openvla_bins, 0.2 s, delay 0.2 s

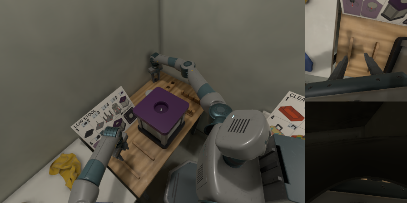R 34 -211 1437, 6 62 78, 81 -49 33, 52. L -172 314 881, 5 62 78, 34 -75 57, 60. Base. Camera 1018, -5 -62 -79

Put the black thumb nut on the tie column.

127 125 124 128 128 128 45 128 128 128 128 128 128 120 128 128 128
